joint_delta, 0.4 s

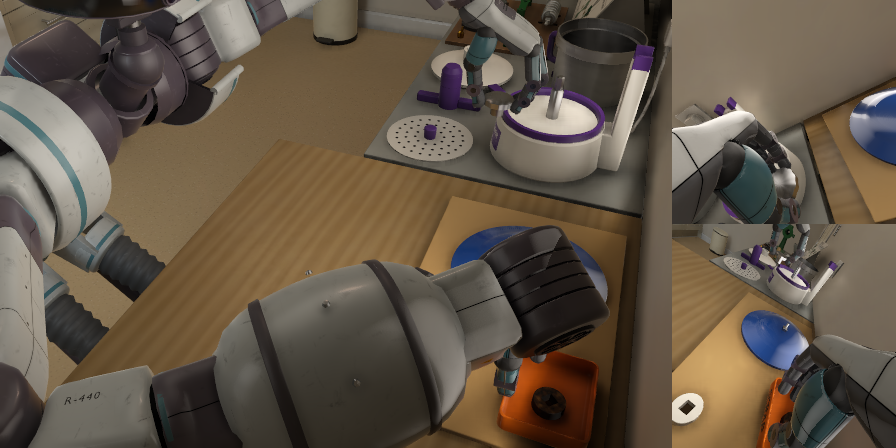R joints -42 130 91 90 120 -71 -42, 794 -185 80, 1 -1 -100, 16 99 -1, 41, tips 21 27 153, 29 89 155, 6 89 154. L joints 150 66 -86 125 76 -90 68, 671 278 155, 0 0 -100, -98 -18 0, 39, tips 22 -28 153, 31 -86 154, 6 -87 155. Torso joints 228. Base. Camera 786 -699 676, -29 71 -64, 93 38 -1

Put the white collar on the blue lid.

R509414503635489515557501t500499500i500500500m500500500 L500500500501499500500485t501473493i499515497m501510496 T501 B500500500
